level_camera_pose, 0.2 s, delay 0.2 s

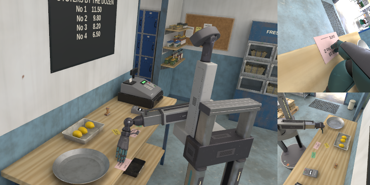R -26 995 1409, -23 97 8, 5 9 -99, 93, tips 15 -37 105, 21 131 99, 4 132 103, -13 132 99, -32 124 77. Camera 1895, 3 35 94, 100 -9 0
R494749602477597508505509401093t500500500i500500500m500500500r500500500l500500500

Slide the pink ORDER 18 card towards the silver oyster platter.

R496748601477597508505510401093i501499500m501499501
